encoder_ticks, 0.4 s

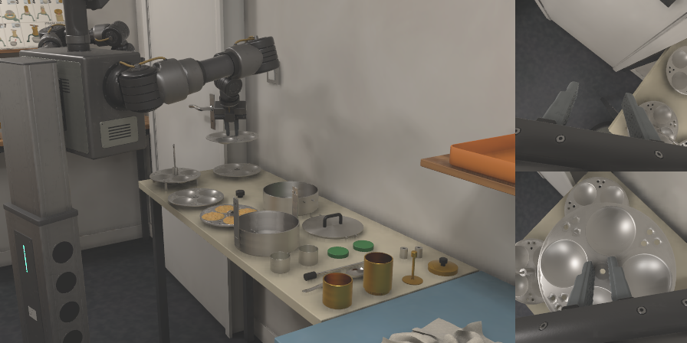R joints 100 15 -103 94 -59 -7 -52, 608 -28 1002, 34 29 -89, 65 -76 1, 20. L joints 112 58 -98 117 -84 -8 -24, 539 394 1077, 42 6 -91, 14 -99 0, 60. Torso joints 751. Base. Camera -838 -1536 1455, 69 66 -28, 69 -72 -1
3190,2218,879,3116,1380,1963,1458,20,3318,2708,930,3377,1094,1956,1776,60,751,0,0,2048

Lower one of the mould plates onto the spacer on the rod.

3192,2104,907,3150,1354,1937,1547,0,3318,2708,931,3377,1094,1956,1776,60,751,0,0,2048
